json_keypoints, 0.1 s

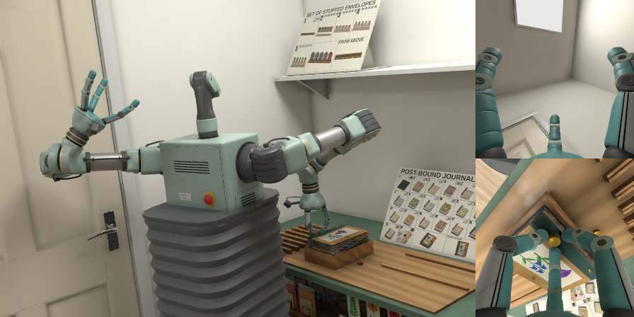R 402 -113 114, 3 -2 -100, 99 10 3, 23, tips 0 -19 147, 17 9 146, -17 10 147. L -262 79 720, 53 -39 75, 43 -64 -64, 142, tips 0 82 147, 71 -41 147, -71 -41 147. Base. Camera -1237 -1199 756, 74 64 -17, 64 -76 -11
{"right": {"points": [397.7, -110.7, 234.4, 380.3, -115.4, 113.8, 423.2, -111.3, 115.1], "thumb": [0.0, -19.3, 146.6], "index": [17.1, 9.4, 146.3], "middle": [-17.0, 9.9, 146.8]}, "left": {"points": [-326.4, 126.6, 630.6, -227.8, 27.6, 668.7, -297.0, 131.4, 772.3], "thumb": [0.0, 82.0, 146.6], "index": [71.1, -41.1, 146.5], "middle": [-71.1, -41.1, 146.5]}, "base": [0.0, 0.0, 0.000]}

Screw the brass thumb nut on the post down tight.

{"right": {"points": [397.8, -112.8, 234.2, 386.7, -122.6, 113.8, 417.1, -104.1, 114.8], "thumb": [0.0, -14.8, 146.6], "index": [13.6, 7.9, 146.3], "middle": [-12.5, 7.4, 146.8]}, "left": {"points": [-326.4, 126.7, 630.6, -227.9, 27.7, 668.6, -297.0, 131.4, 772.3]}}
